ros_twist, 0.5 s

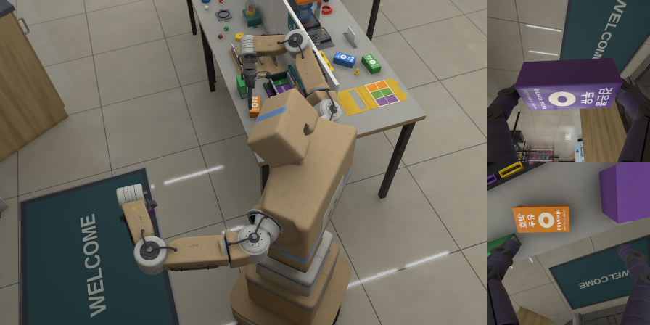R 430 -460 902, -1 1 -100, -37 93 2, 117, tips 0 -67 146, 0 66 147. L 526 262 920, 33 -21 -92, 54 84 0, 98, tips 0 58 147, 0 -57 148. Base. Camera -261 759 2342, 31 -50 -81, -88 -47 -5

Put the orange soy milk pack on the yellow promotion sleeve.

right_twist: {linear: {x: 0.016, y: -0.087, z: -0.072}, angular: {x: 0.00, y: 0.00, z: 0.11}}
right_gripper: {position: 0.116}
right_thumb: {thumb_x: 0.000, thumb_y: 0.000, thumb_z: 0.000}
right_index: {index_x: 0.000, index_y: 0.000, index_z: 0.000}
left_twist: {linear: {x: 0.000, y: -0.001, z: 0.000}, angular: {x: 0.00, y: 0.00, z: 0.00}}
left_gripper: {position: 0.083}
left_thumb: {thumb_x: 0.000, thumb_y: 0.000, thumb_z: 0.000}
left_index: {index_x: 0.000, index_y: 0.000, index_z: 0.000}
cmd_vel: {linear: {x: 0.000, y: 0.000}, angular: {z: 0.000}}
